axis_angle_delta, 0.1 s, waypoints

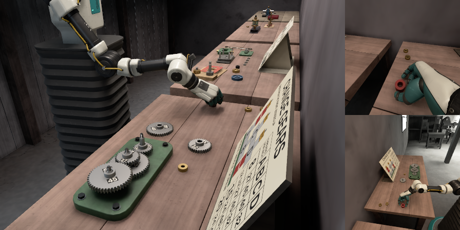R 621 -118 885, 15 54 -83, 97 -25 1, 27, tips 15 18 125, 15 76 125, 6 44 74, -10 40 66, -21 39 60. Base. Camera 709 -1219 1354, -21 87 -44, 97 22 -3

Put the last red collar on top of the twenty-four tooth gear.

position: 0.0 0.0 -0.4; rotation: -0.38 -0.05 -0.92 0.4; gripper: 2.7; thumb: -0.1 -0.1 -0.1; index: 0.0 0.0 0.0; middle: 0.0 0.0 0.0; ring: 0.0 0.0 -0.1; little: 0.0 0.0 0.0
base: 0.0 0.0 0.0
